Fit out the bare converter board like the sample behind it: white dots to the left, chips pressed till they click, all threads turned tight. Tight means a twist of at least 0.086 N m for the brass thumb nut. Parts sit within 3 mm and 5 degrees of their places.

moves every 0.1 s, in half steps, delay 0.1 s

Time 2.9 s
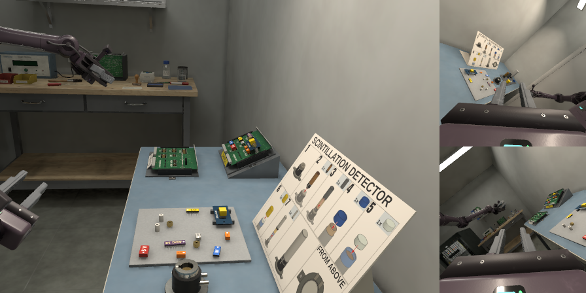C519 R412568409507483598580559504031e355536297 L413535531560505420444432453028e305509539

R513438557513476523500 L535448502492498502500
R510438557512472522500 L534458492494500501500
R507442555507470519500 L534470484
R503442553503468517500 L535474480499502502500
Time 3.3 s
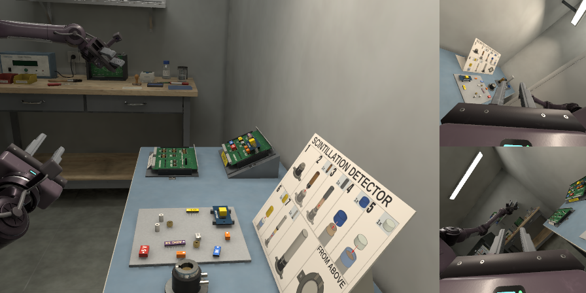C519 R415555423492473596566571525031e365543306 L421525532560502420446428457028e311507540

R503446550497468515500 L533478472501504503500
R502450547492468512500 L533480469503504502500
R502456540489468509500 L534482463505504503500
R506462535484468506500 L538482458507504504500
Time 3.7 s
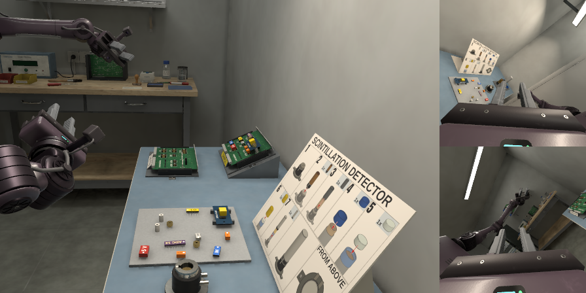C519 R416543434471474592549578537031e380542316 L430521527558504418446427458028e318506540

R511468531479472503500 L540482450509506504500
R516472523474476500500 L543484442513508506500
R524478511469482496500 L546484430517510507500
R532482502466486494500 L548482417520510506500
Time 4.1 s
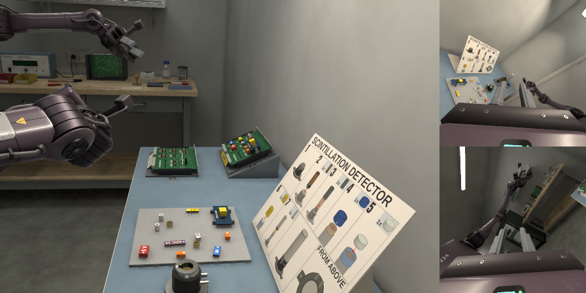C519 R420537441453489587540586532031e396530325 L440518516553513416447428455028e329503540

R540484490465492491500 L546484408526510508500
R547484483466498487500 L543488406529510510500
R551486474467504485500 L539492406532508509500
R554484466468508483500 L532498408533506508500
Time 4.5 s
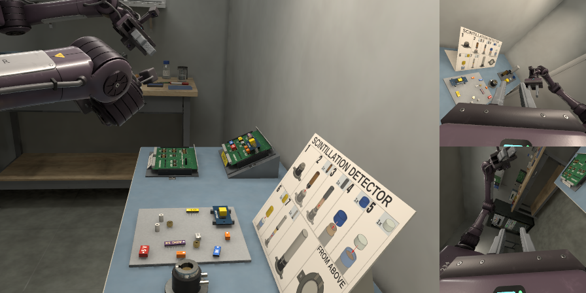C519 R430534439449516585546588511031e405514328 L451515496545533417448435446028e344497536

R556484458471512483500 L524502413534506506500
R557484454472514481500 L519506417537504505500e563476467
R554488452472516481500 L513510422537502505500
R553488446473518480500 L507514428537500503500
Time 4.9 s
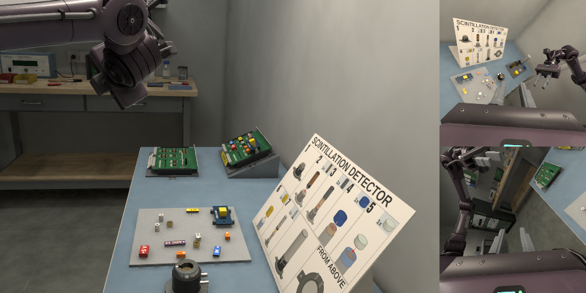C519 R443531430461541582557581486031e407501326 L457517478539557428448449431028e355491530

R549490444476518479500 L503520435535498502500
R543492442476518479500 L499524440535496502500
R538494439476518479500 L493528445536496500500
R535498437477518477500e484466473 L488536449537496498500
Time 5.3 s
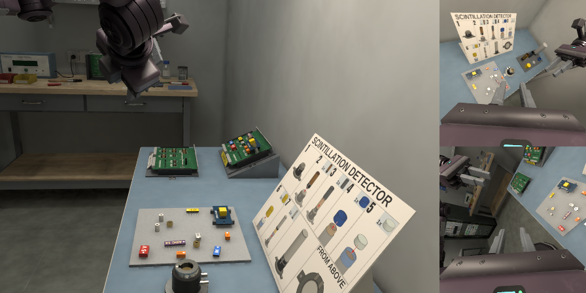C519 R454529418480562576565567463031e405493320 L458522464539575447450469419028e363487524

R528502437475516476500e483468475 L482542455537494495500
R523506436475516476500e482474473 L478544461535494494500
R518508437475514476500e482482473 L477540470528494494500
R512512438475514476500 L477532480519494496500
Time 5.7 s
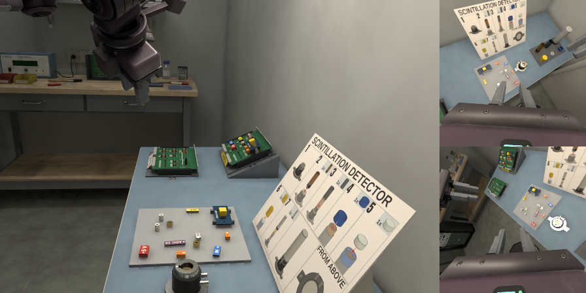C519 R461530403502576565569546444031e399488313 L454531454544585470453494412028e367485520

R507512442475512476500 L484518492511496498500
R502514443475510476500
R498512446473508475500
R494510451473508475500
